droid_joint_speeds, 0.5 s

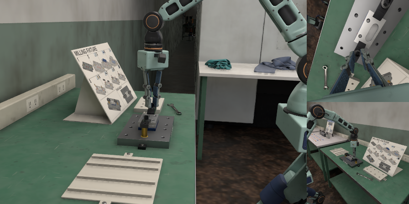R joints 13 31 9 93 -6 56 45, 549 -60 94, 0 -1 -100, 73 68 -1, 20. Torso joints 323. Base. Camera 413 1092 387, 11 -96 -25, -99 -12 3

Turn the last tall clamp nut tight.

[0.29, 0.05, 0.40, -0.01, -0.25, 0.04, -1.77, 0.85, 0.000, 0.000, 0.000, 0.000]
